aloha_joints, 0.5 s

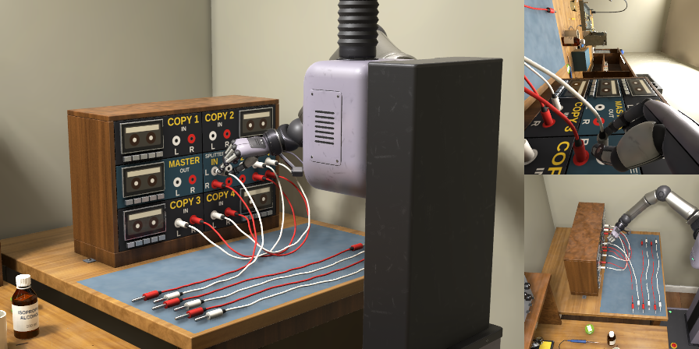R joints 119 34 6 81 -109 55 0, 601 -190 982, 67 30 -68, 1 91 41, 8, tips 14 26 104, 14 54 106, 6 38 52, -8 36 47. Torso joints 824. Base. Camera -802 1023 1334, 71 -68 -19, -69 -72 0
[2.071, 0.597, 0.098, 1.413, -1.895, 0.967, 0.005, 0.09, 0.014, 0.026, 0.104, 0.014, 0.054, 0.106, 0.006, 0.038, 0.052, -0.008, 0.036, 0.047, 0.824, 0.000, 0.000, 0.000]

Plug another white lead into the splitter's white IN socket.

[2.105, 0.638, 0.103, 1.486, -1.913, 0.935, -0.036, 0.11, 0.013, 0.024, 0.104, 0.012, 0.055, 0.105, 0.005, 0.037, 0.059, -0.008, 0.034, 0.054, 0.824, 0.000, 0.000, 0.000]
